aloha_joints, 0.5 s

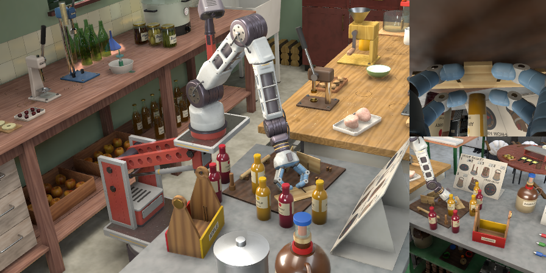R joints 18 37 130 -150 27 80, 802 -225 21, 48 -39 -79, 63 77 0, 29, tips 18 -22 131, 18 23 130, -18 21 130, -18 -21 130. Torso joints 385. Base. Camera 1475 -1804 1110, -50 75 -44, 85 52 -8
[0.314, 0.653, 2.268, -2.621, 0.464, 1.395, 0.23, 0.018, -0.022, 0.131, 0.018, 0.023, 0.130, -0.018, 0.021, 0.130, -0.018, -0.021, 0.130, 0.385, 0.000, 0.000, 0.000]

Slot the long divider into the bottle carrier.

[0.313, 0.626, 2.271, -2.594, 0.444, 1.363, 0.14, 0.018, -0.020, 0.129, 0.018, 0.013, 0.127, -0.018, 0.012, 0.127, -0.018, -0.013, 0.127, 0.385, 0.000, 0.000, 0.000]
